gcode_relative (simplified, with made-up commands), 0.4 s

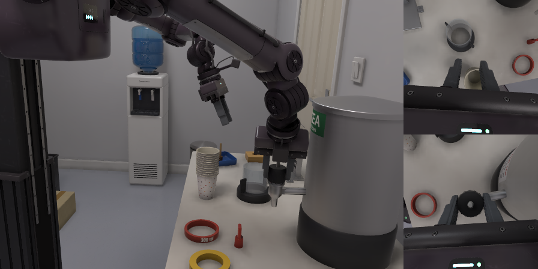R 600 -59 181, 2 42 -91, 100 -5 0, 40. L 458 169 249, 41 -7 -91, -16 -99 0, 30. Base. Camera 528 -835 475, -14 96 -26, 99 15 3

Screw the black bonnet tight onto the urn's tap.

T1 G91 G1 X0.4 Y0.4 Z-1.0 A-0.1 B-0.1 C-25.9 S30.3
